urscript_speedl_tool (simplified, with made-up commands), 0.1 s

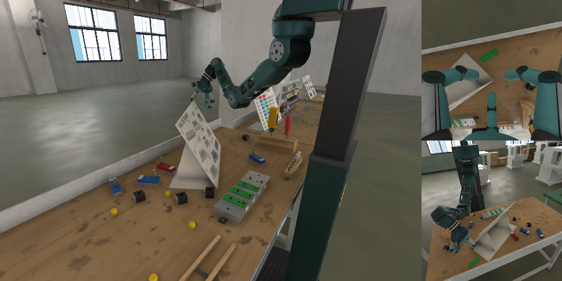R -39 290 1199, -3 100 0, 97 3 25, 50, tips 0 -34 138, 29 17 138, -29 17 138. Base. Camera 493, 0 38 93, 100 -1 0

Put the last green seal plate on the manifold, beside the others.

speedl(in_tool([0.003, 0.009, 0.271, 0.00, 0.00, 0.00]), a=5)
rq_move(169)
set_thumb([0.000, 0.000, 0.000])
set_index([0.000, 0.000, 0.000])
set_middle([0.000, 0.000, 0.000])
set_base([0.000, 0.000, 0.00])
